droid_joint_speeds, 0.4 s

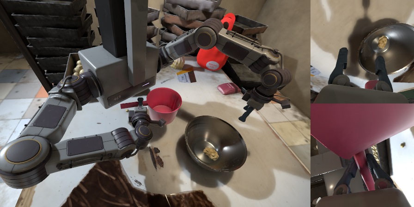R joints 102 45 68 127 5 -61 -20, 170 -30 205, -79 60 -15, 13 -7 -99, 15. L joints 138 1 -17 66 -34 -70 27, 490 268 225, 0 0 -100, 16 -99 0, 62. Torso joints 369. Base. Camera 491 -285 638, -47 51 -72, 67 74 9

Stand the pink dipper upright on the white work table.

[-0.24, -0.27, -0.40, -0.28, 0.05, 0.09, -0.60, 0.98, 0.00, 0.00, 0.00, 0.00, 0.00, 0.00, 0.00, 0.14, 0.000, 0.000, 0.000, 0.000]
